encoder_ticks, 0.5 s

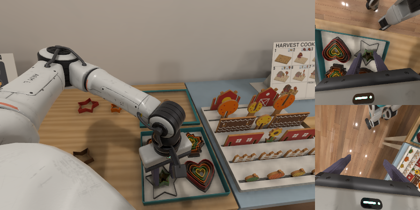R joints 155 78 -117 118 -61 115 -102, 300 -370 324, 0 0 -100, 56 83 0, 128. L joints 84 52 -101 131 -103 81 -36, 325 187 35, 0 0 -100, -90 44 0, 45. Torso joints 398. Base. Head 40 40. Camera 135 55 526, 58 49 -64, 65 -76 0
3808,2931,712,3385,1358,3361,884,128,3004,2644,900,3536,875,2966,1636,45,398,0,0,2048,2505,2504

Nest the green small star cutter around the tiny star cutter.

3808,2930,712,3385,1358,3361,884,128,2988,2642,890,3529,853,2953,1636,37,398,0,0,2048,2505,2504
